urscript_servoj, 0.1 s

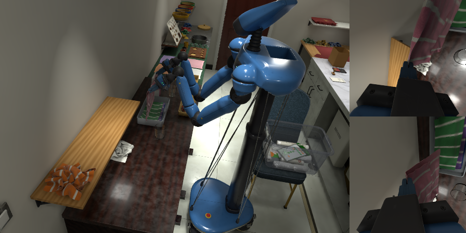R joints 6 28 129 5 -109 88, 608 -255 393, 75 1 -66, -66 0 -75, 2. L joints -30 34 117 -23 -105 -75, 610 4 394, 75 0 -66, -66 0 -75, 2. Torso joints 789. Base. Camera 326 1485 1247, 6 -82 -57, -99 -13 7
servoj([0.1098, 0.4973, 2.2512, 0.0930, -1.9008, 1.5293]) # right
rq_move(249) # right
servoj([-0.5303, 0.5855, 2.0491, -0.4085, -1.8314, -1.3152]) # left
rq_move(248) # left
set_torso([0.789])
set_base([0.000, 0.000, 0.0000])

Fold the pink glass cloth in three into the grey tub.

servoj([0.0948, 0.4984, 2.2560, 0.0775, -1.9052, 1.5328]) # right
servoj([-0.5198, 0.5800, 2.0622, -0.3982, -1.8343, -1.3202]) # left
set_base([-0.005, -0.035, -0.0868])
